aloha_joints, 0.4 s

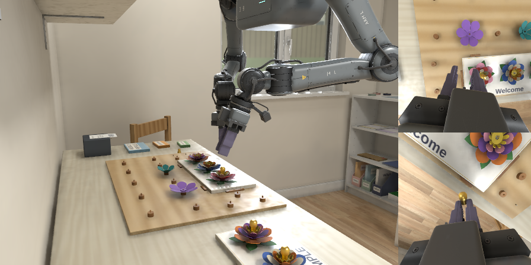R joints -27 37 -43 122 -18 -75 25, 121 -141 74, 1 2 -100, 73 -68 -1, 10. L joints -38 12 -15 128 1 -66 4, 273 173 142, 36 -11 -93, -24 -97 2, 29. Torso joints 715. Base. Camera 657 1015 381, -34 -92 -20, -94 35 -1
[-0.668, 0.215, -0.254, 2.237, 0.017, -1.156, 0.074, 0.31, -0.471, 0.645, -0.752, 2.121, -0.321, -1.307, 0.434, 0.11, 0.715, 0.000, 0.000, 0.000]

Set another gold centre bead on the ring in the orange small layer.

[-0.668, 0.189, -0.262, 2.104, -0.327, -0.620, 0.304, 0.31, -0.416, 0.757, -0.724, 2.148, -0.331, -0.874, 0.179, 0.00, 0.715, 0.000, 0.000, 0.000]
